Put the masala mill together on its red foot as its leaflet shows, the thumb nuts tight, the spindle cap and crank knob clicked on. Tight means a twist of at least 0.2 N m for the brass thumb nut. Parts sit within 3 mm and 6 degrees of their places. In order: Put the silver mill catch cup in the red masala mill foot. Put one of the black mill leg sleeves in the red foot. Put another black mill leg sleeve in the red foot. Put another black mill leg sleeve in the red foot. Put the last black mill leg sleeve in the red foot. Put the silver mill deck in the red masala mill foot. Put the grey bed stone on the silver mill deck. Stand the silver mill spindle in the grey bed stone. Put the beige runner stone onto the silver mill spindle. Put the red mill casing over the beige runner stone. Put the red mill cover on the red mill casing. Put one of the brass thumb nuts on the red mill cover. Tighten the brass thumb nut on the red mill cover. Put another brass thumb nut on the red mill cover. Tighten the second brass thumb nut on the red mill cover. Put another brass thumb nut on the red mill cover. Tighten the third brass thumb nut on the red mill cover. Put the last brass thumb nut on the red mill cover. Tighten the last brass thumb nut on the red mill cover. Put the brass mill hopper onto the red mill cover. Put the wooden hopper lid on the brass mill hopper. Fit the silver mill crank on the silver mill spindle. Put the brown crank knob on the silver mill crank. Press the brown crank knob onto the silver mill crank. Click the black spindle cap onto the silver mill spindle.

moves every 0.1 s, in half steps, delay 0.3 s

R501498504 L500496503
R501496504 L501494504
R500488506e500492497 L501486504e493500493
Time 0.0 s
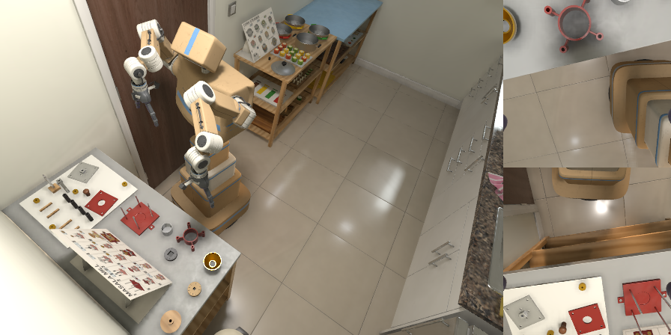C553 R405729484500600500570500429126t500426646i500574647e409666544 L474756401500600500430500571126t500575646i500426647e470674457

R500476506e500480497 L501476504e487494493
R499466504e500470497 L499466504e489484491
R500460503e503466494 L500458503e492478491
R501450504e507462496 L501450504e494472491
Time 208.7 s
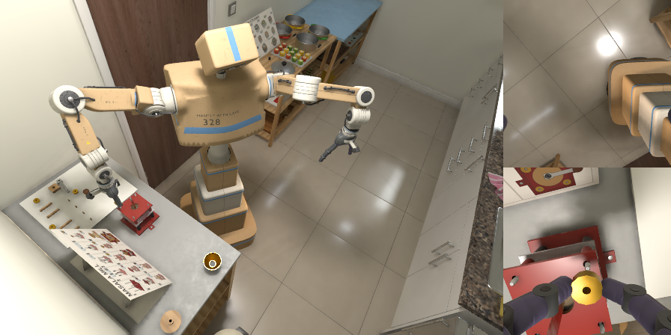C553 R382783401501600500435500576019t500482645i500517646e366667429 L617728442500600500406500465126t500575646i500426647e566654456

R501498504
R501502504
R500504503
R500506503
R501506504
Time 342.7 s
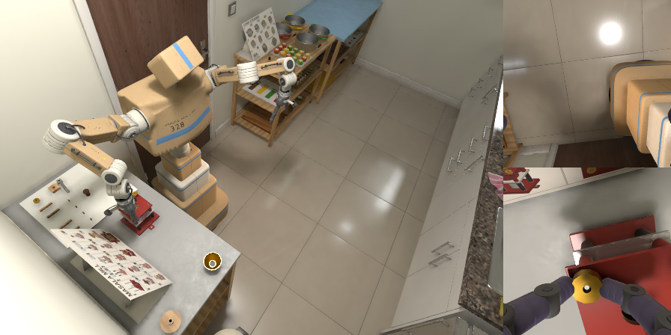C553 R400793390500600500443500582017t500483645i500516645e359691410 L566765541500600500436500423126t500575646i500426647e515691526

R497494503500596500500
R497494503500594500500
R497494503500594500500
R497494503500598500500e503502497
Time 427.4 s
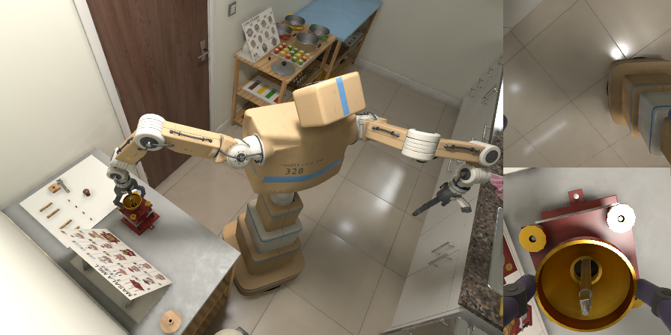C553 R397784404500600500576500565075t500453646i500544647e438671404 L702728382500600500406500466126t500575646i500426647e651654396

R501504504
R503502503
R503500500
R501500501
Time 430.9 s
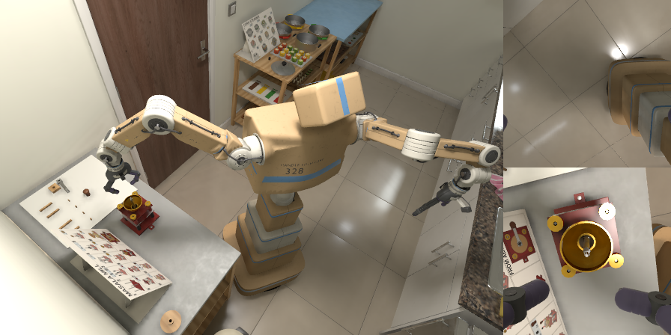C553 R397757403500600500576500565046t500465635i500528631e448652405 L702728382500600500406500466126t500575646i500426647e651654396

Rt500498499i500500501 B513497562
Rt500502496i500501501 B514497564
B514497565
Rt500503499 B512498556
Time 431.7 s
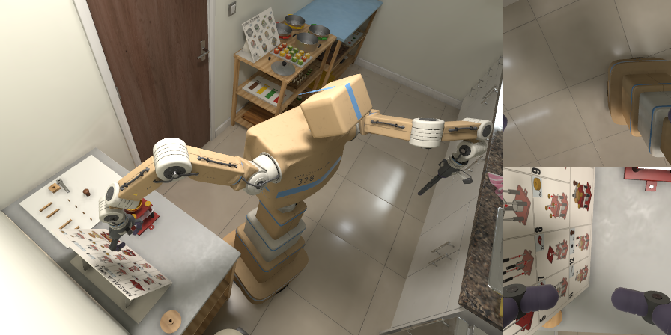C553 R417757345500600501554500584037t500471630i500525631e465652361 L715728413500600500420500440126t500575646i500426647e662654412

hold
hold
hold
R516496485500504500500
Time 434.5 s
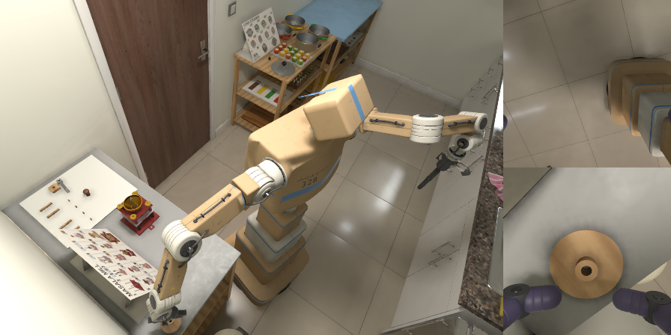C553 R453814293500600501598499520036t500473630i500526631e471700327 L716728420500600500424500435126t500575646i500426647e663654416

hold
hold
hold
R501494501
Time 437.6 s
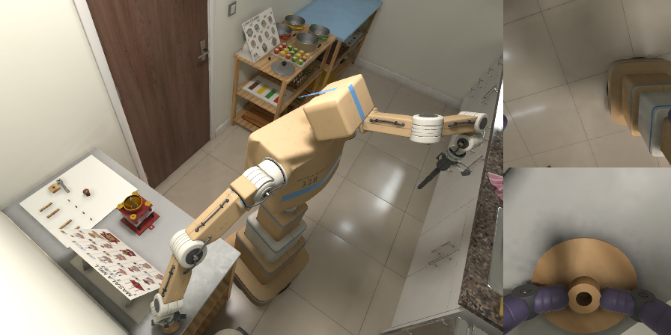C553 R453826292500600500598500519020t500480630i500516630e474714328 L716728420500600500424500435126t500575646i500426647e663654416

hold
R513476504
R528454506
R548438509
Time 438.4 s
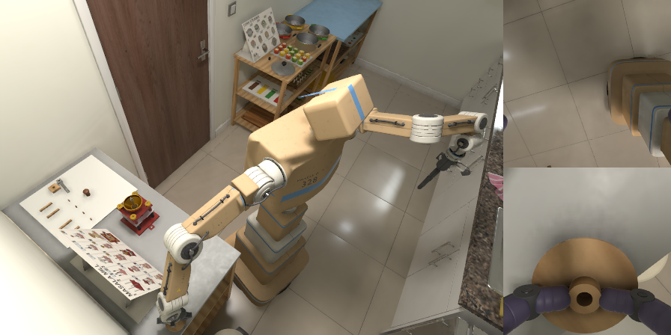C553 R462816293500600499598500518018t500481630i500516630e472703327 L716728420500600500424500435126t500575646i500426647e663654416

R576424509
R576426509
R579426509
R576426509
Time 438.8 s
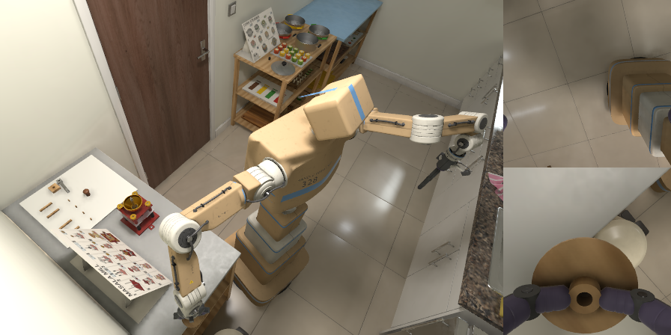C553 R478800295500600499598501519018t500481630i500516630e471686328 L716728420500600500424500435126t500575646i500426647e663654415

R571428509
R559440506
R542458506
R524478505
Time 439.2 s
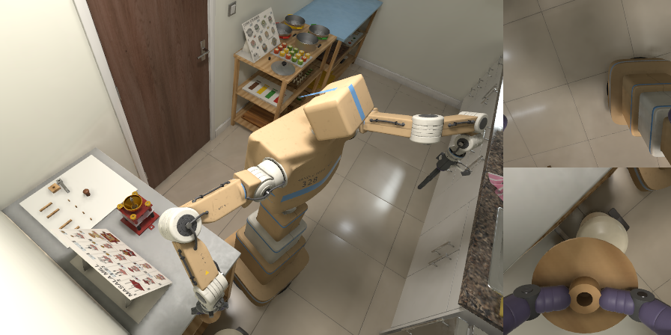C553 R495785296500600499598500519018t500481630i500516630e471678330 L716728420500600500424500435126t500575646i500426647e663654415

R508490503
R500496503
hold
hold
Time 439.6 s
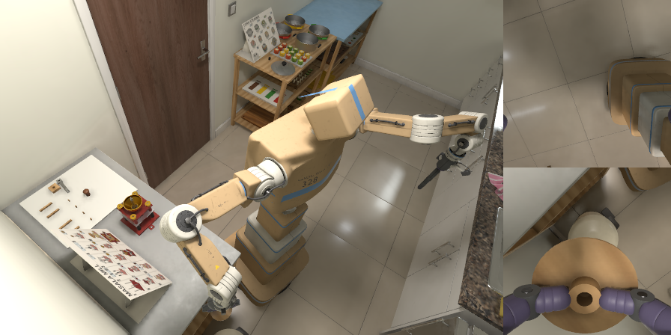C553 R503778297500600500598500519018t500481630i500516630e471677330 L716728420500600500424500435126t500575646i500426647e663654415

B494498499
B484495495
B473492490
B462489486
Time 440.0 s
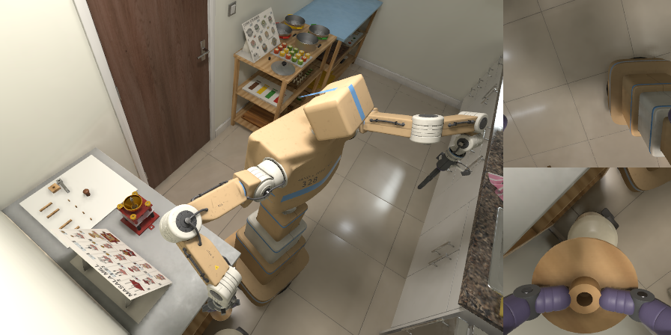C553 R503778297500600500598500519018t500481630i500516630e471677329 L716728420500600500424500435126t500575646i500426647e663654415

B452486483
B446484480
B441483478
B439483478
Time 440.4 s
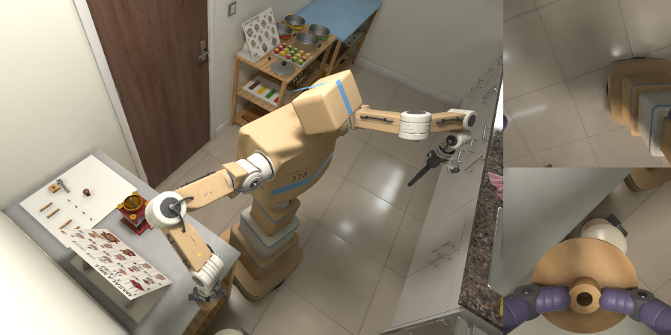C553 R487778307500600500599500515018t500481630i500516630e459676339 L704728423500600500422500438126t500575646i500426647e652653419

L503500503 B439483478
B441483478
B446485480
B452486483
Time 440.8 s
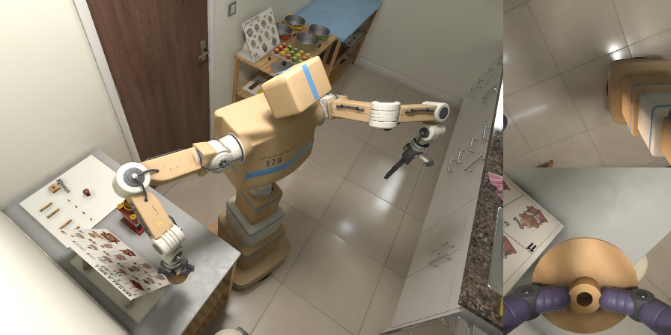C553 R456778329500600500600500509018t500481630i500516630e432676361 L680728430500600500418500443126t500575646i500426647e631653429

B461488486
B471492489
B483495494
B493497498
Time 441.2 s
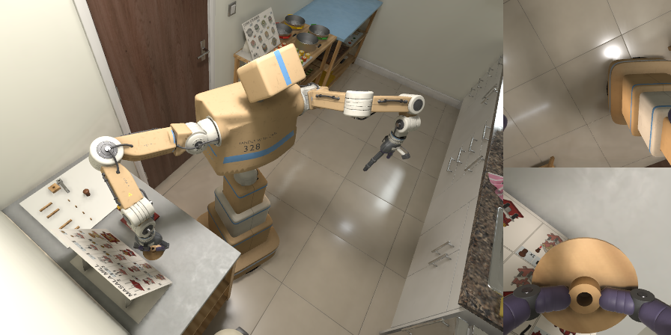C553 R431778349500600500600500503018t500481630i500516630e408677383 L661728437500600500415500448126t500575646i500426647e611654440

B493497497
B486493494
B476488491
B467483487
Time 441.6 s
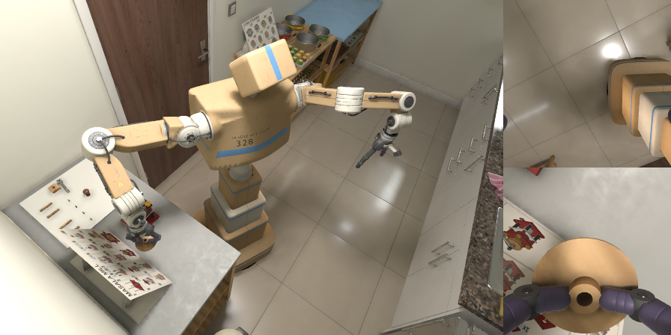C553 R425778355500600500600500501018t500481630i500516630e400677392 L656728439500600500414500449126t500575646i500426647e604654444

B459480483
B453477481
B449475480
B447474479
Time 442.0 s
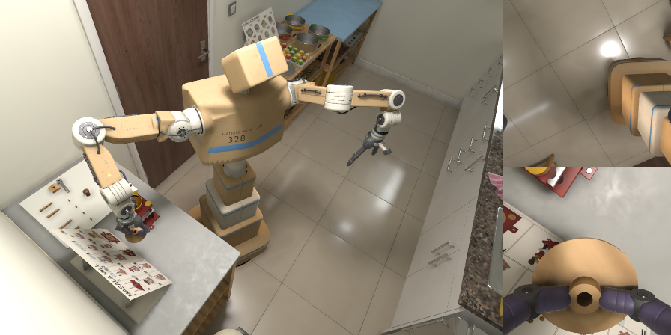C553 R410778366500600500600500498018t500481630i500516630e388676402 L643728442500600500412500452126t500575646i500426647e592653447

B445473478
B447474479
B451476480
B455478481
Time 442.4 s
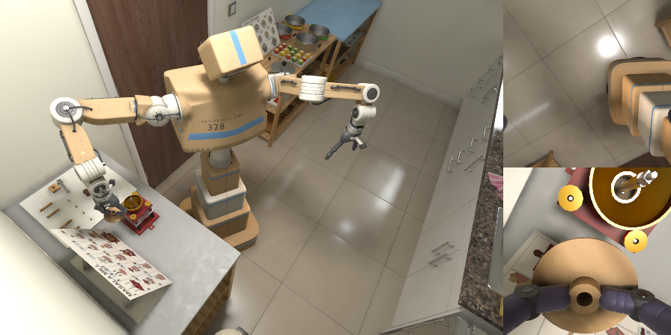C553 R382778387500600500600500492018t500481630i500516630e364677423 L620728448500600500409500458126t500575646i500426647e571653457

B461481484
B469484488
B478489491
B487494495
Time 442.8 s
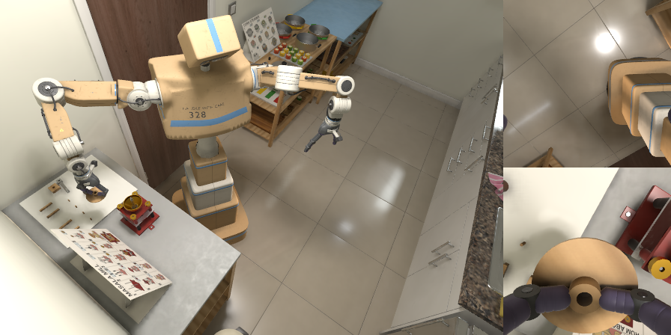C553 R359778408500600500599500486018t500481630i500516630e342677446 L600728455500600500407500463126t500575646i500426647e551654467

hold
hold
hold
hold
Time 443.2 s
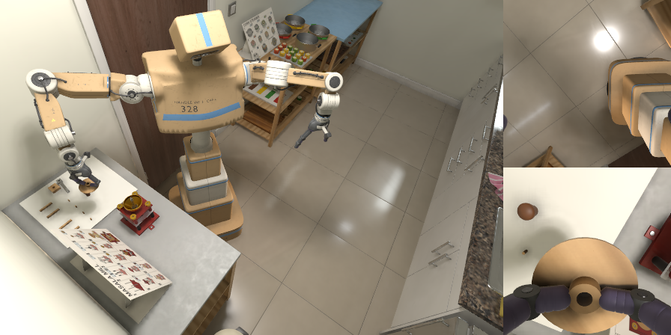C553 R349778417500600500599499484018t500481630i500516630e332677457 L592728459500600500406500465126t500575646i500426647e542654472

hold
hold
hold
hold
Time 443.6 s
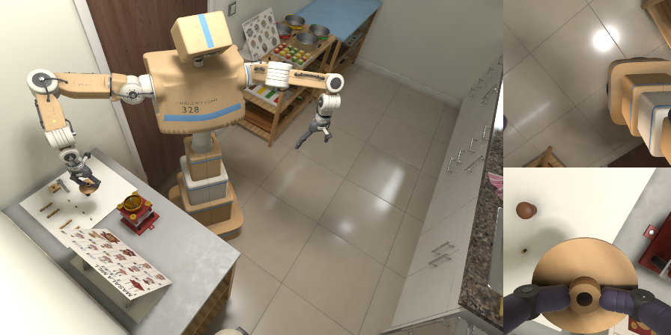C553 R350778416500600500599500484018t500481630i500516630e331677458 L592728458500600500406500465126t500575646i500426647e541654472

hold
hold
R521494499
R541490493500498500500
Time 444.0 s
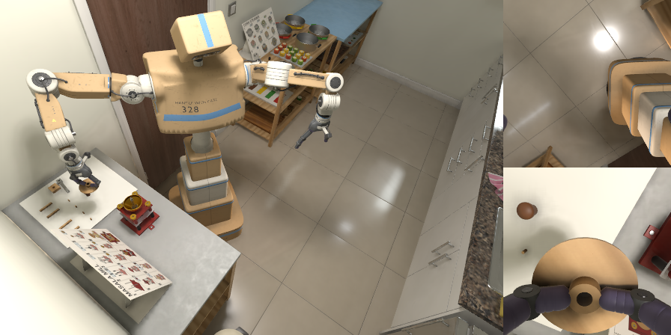C553 R350778416500600500599500484018t500481630i500516630e332677458 L592728458500600500406500465126t500575646i500426647e541653472

R540490492
R530492496
R525494497500498500500
R523494497e500526489
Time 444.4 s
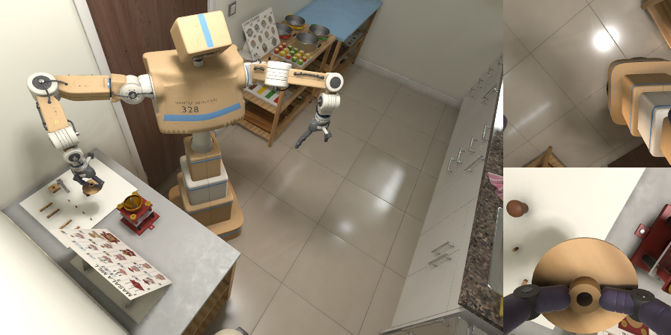C553 R355777415500600500599500484018t500481630i500516630e332680456 L592728458500600500406500465126t500575646i500426647e541653472

R523494497e504530484
R524494499e504536484
R521492499500498500500e503528486
R531490495499498501500e513478473
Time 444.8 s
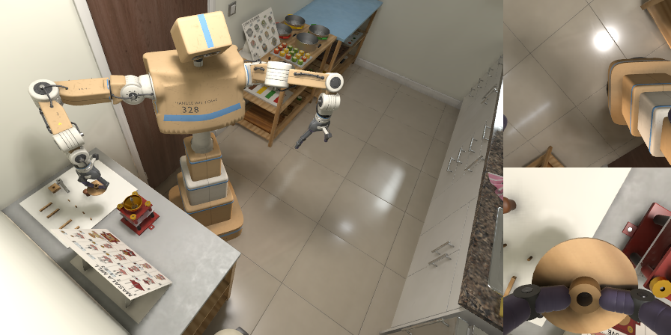C553 R360776413500600500599500485018t500481630i500516630e332685453 L592728458500600500406500465126t500575646i500426647e541654472

R555486488499498501500e542422445
R584484483500496500500e563408427
R598482480500494497500
R595482480500494497500
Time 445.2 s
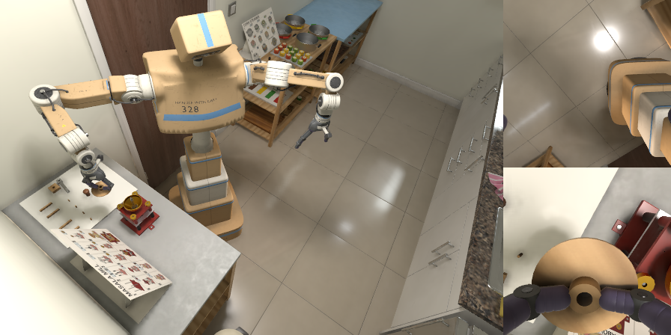C553 R367775411499600500599501486018t500481630i500516630e333687449 L592728458500600500406500465126t500575646i500426647e541653472

R589484480500494497500
R578488483
R558496488499496499500
R538504493
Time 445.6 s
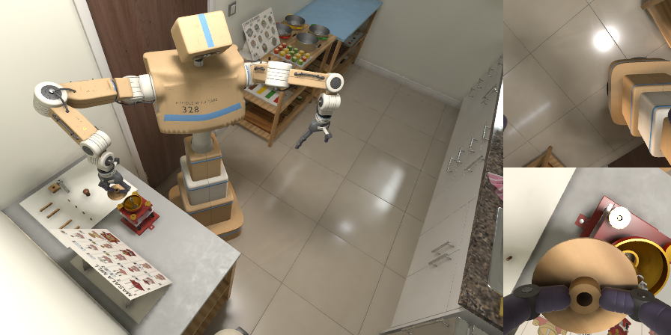C553 R387772407499600500599501490018t500481630i500516630e349671434 L592728458500600500406500465126t500575646i500426647e541653472

R518506496
R503504500
hold
hold
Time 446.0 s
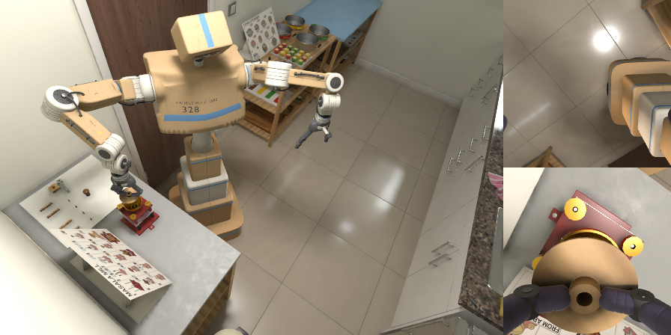C553 R398773404499600500600501492018t500481630i500516630e361668426 L592728458500600500406500465126t500575646i500426647e541653472

hold
hold
hold
hold
R500496506
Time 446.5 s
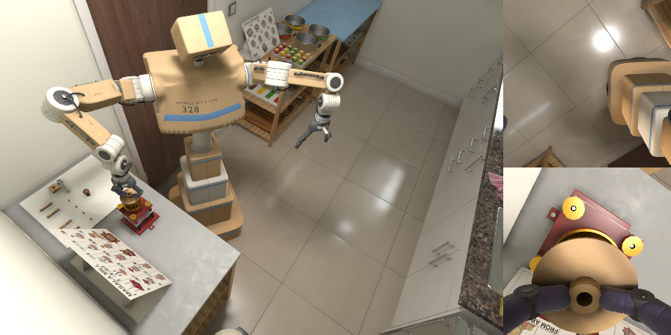C553 R398774404500600500600500492018t500481630i500516630e361669425 L592728458500600500406500465126t500575646i500426647e541653472

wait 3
R501498501
R500502500
R500504500
R500504503
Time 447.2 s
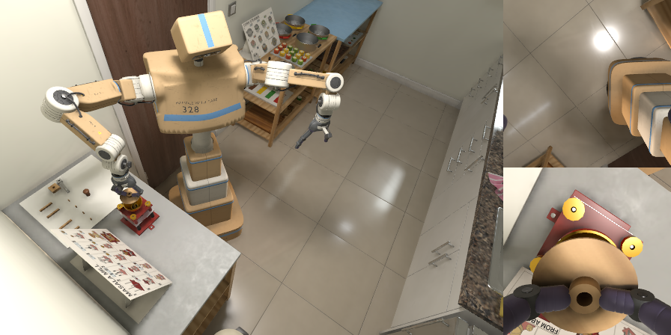C553 R398773404500600500600500492018t500481630i500516630e361668425 L592728458500600500406500465126t500575646i500426647e541653472

R499504504
R500506503
R500506503
R500504503
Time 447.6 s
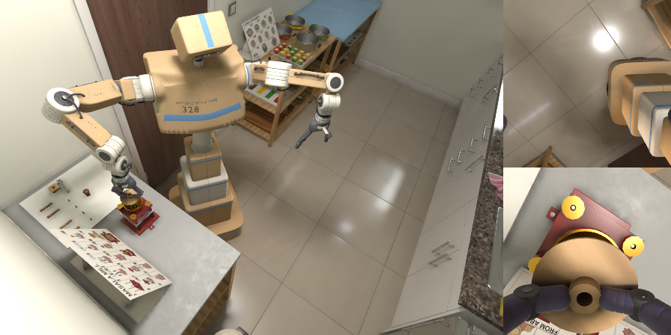C553 R398775403500600500600500492018t500481630i500516630e361669425 L592728458500600500406500465126t500575646i500426647e541653472

R500506503
R501506504
R501506504
R500506503
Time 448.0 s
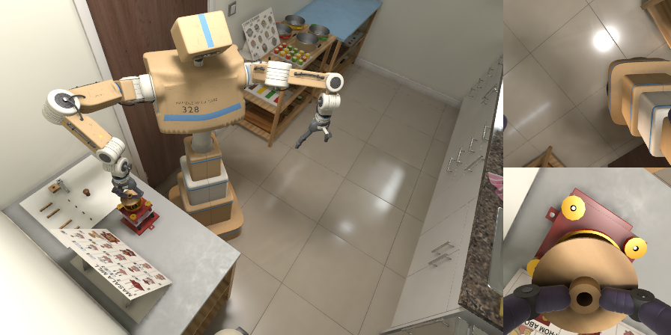C553 R398777403500600500600500492018t500481630i500516630e362670424 L592728458500600500406500465126t500575646i500426647e541653472

R500506503
R500506503
R500506503
R501508501
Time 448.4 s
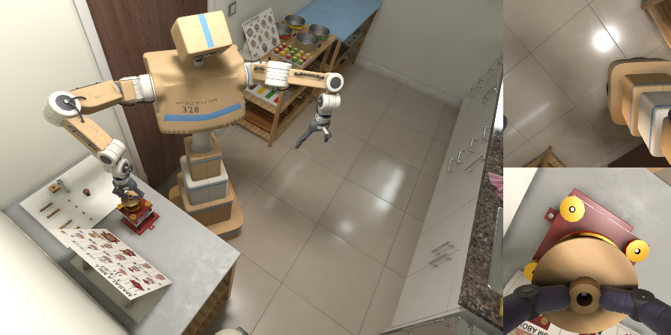C553 R398779404500600500600500492018t500481630i500516630e362671424 L592728458500600500406500465126t500575646i500426647e541653472

R501508501
R501508501
R500508503
R500506503
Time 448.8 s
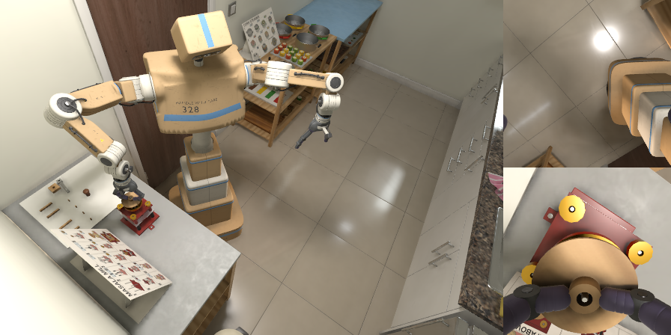C553 R398781403500600500600500492018t500481630i500516630e363673423 L592728458500600500406500465126t500575646i500426647e541653472

R500506503
R501508501
R501508501
R501506504
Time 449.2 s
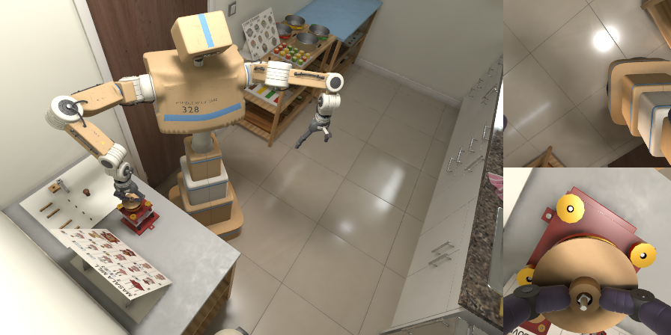C553 R398783403500600500600500492018t500481630i500516630e363674422 L592728458500600500406500465126t500575646i500426647e541653472

R501504504
R500502503
hold
hold
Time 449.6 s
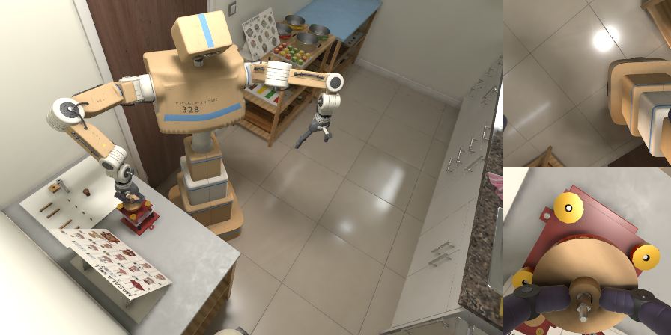C553 R398786403500600500600500492018t500481630i500516630e364675421 L592728458500600500406500465126t500575646i500426647e541653472

Ri500493497
Rt500502499i500497499
Rt500499500i500501500
Rt500497500i500502500
Rt500495500i500504500
Rt500491501i500510500
Rt500495500i500509500
Rt500498500i500506500
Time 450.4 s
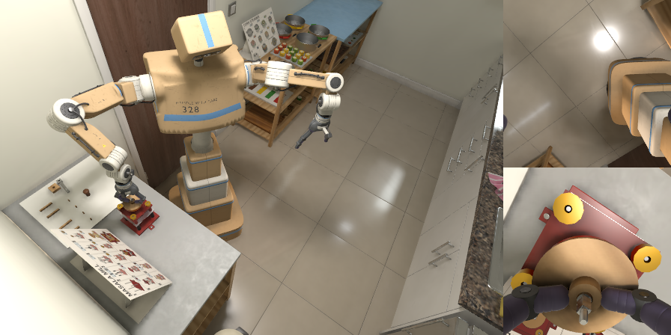C553 R398786403500600500600500492022t500479630i500517631e364676421 L592728458500600500406500465126t500575646i500426647e541653472

Rt500501500i500502500
hold
hold
hold
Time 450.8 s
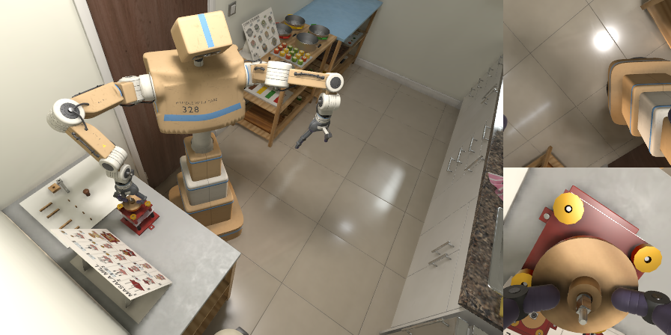C553 R398786403500600500600500492037t500473630i500526631e364676421 L592728458500600500406500465126t500575646i500426647e541653472

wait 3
R500472503t500505500i500495500
R499448504
R489444506t500505500i500495500
R473452507t500501499i500498499
R452468508t500501500i500499500
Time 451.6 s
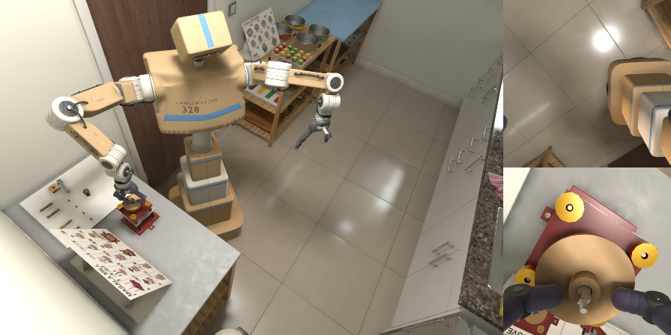C553 R398783403500600500600500492032t500476630i500524631e364675422 L592728458500600500406500465126t500575646i500426647e541653472

R432490510t500499499i500497499
R419514512t500498500i500500501
R414534514t500501499i500497499
R418552513t500501501i500501501e454550531
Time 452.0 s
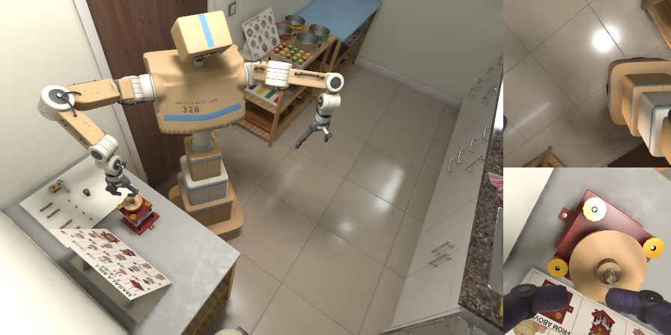C553 R390775404500600500600500492026t500479630i500521630e356670428 L592728458500600500406500465126t500575646i500426647e541653472

R422568512
R429574510
R433574512
R436576512
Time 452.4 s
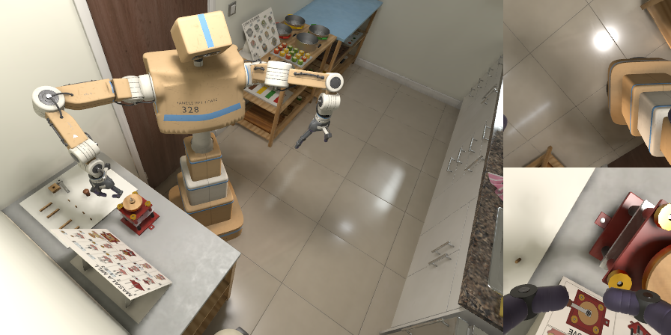C553 R371784407501600500600499492024t500479630i500519630e343678437 L592728458500600500406500465126t500575646i500426647e541653472

R442574509
R455560508e519516473
R467542507e533498462
R487520504e527492471
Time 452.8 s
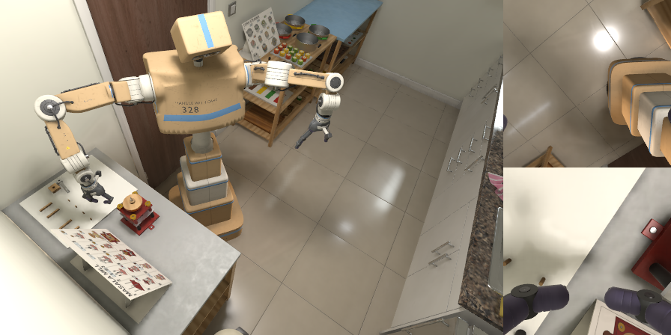C553 R357802408500600501600500492025t500479630i500520631e340688439 L592728458500600500406500465126t500575646i500426647e541653473

hold
R501494501
hold
B500500499
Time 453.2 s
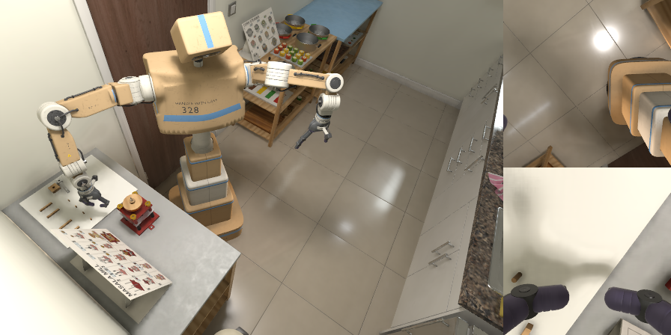C553 R351810409500600500600500492025t500479630i500520631e345689433 L592728458500600500406500465126t500575646i500426647e541654472

B503503489
B508508471
B512511456
B514513451
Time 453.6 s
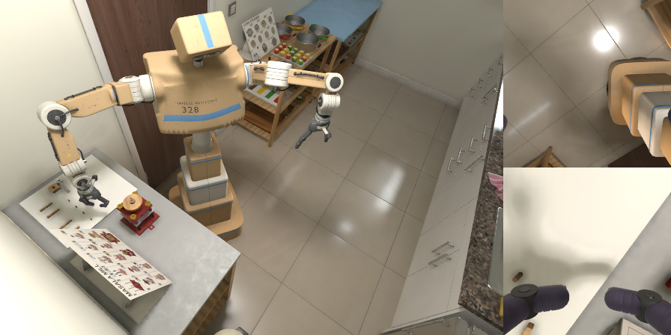C553 R350810409500600500600500492025t500479630i500520631e345689434 L592728458500600500406500466126t500575646i500426647e541653472

B513512456
B509508469
hold
hold
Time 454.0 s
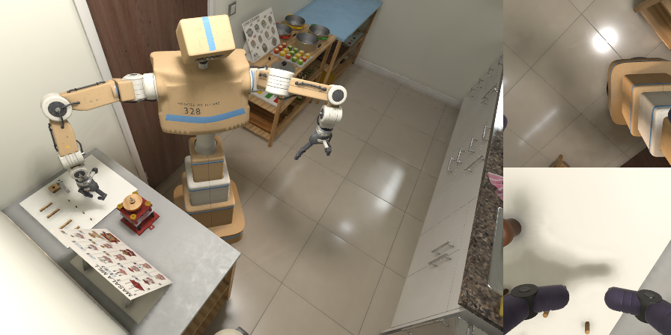C553 R345810421500600500598500479025t500479630i500520631e342689444 L590728437500600500402500478126t500575646i500426647e542654461

hold
hold
hold
R484482507500520500500
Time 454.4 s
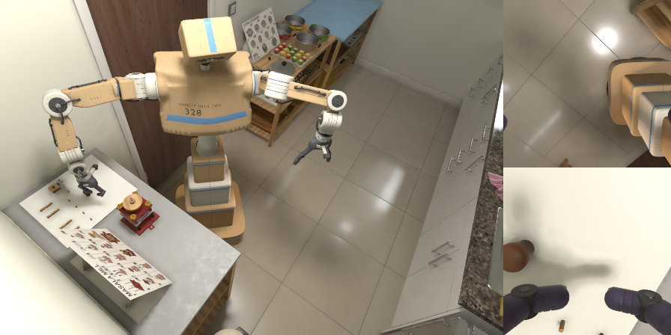C553 R342810425500600500597500475025t500479630i500520631e341689450 L589728432500600500402500482126t500575646i500426647e541653455

R462468515500540500500
R452462519500554500500
R449460519500562500500 L500496506
R453460518500564500500e482492542
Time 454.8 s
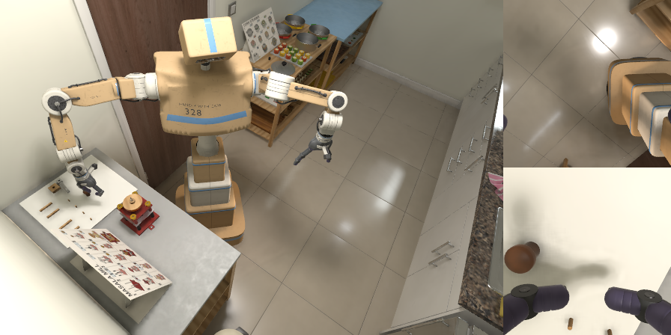C553 R340808425500600500594500465025t500479630i500520631e340689452 L589728432500600500402500482126t500575646i500426647e541653455

R457462519501564501500e493482524
R456462518501566501500e496480518
R457464516500564500500e498478513
R456464518500564500500
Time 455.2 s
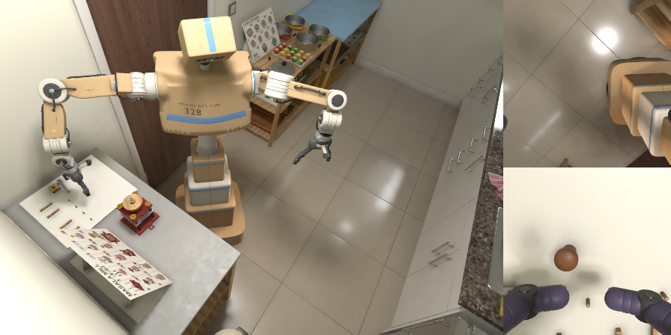C553 R329801429500600500569500428025t500479630i500520631e334687463 L589728432500600500402500482126t500575646i500426647e541653455

R457464519500566500500
R460466516500564500500
R460466516501564501500
R459464518501564501500
